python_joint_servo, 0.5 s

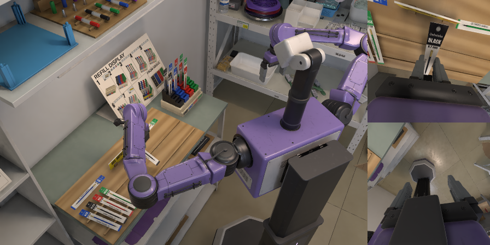R joints 150 50 58 119 -15 -110 93, 383 -182 297, 0 0 -100, 0 -100 0, 94. L joints 95 96 87 116 53 113 18, 394 448 120, 0 1 -100, 57 -82 -1, 24. Torso joints 760. Base. Camera -520 662 1265, 62 -28 -73, -43 -90 -1
right.servo_j([2.620, 0.879, 1.021, 2.071, -0.266, -1.918, 1.627])
right.gripper.move(0.094)
left.servo_j([1.664, 1.670, 1.522, 2.031, 0.926, 1.974, 0.316])
left.gripper.move(0.024)
torso.move(0.760)
base.move(0.000, 0.000, 0.000)

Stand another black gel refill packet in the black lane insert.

right.servo_j([2.619, 0.880, 1.021, 2.071, -0.268, -1.916, 1.626])
left.servo_j([1.669, 1.324, 1.609, 2.175, 0.609, 1.958, 0.769])
left.gripper.move(0.015)
